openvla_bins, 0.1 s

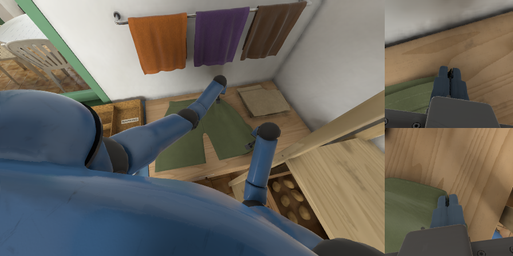R 370 61 725, 31 21 93, 68 64 -37, 3. L 180 -253 937, 14 -2 99, 97 23 -13, 6. Base. Head 22 60. Camera 1537, 0 -50 -87

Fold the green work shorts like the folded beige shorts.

124 125 123 129 127 124 6 126 127 125 127 126 124 6 128 128 128 128 128
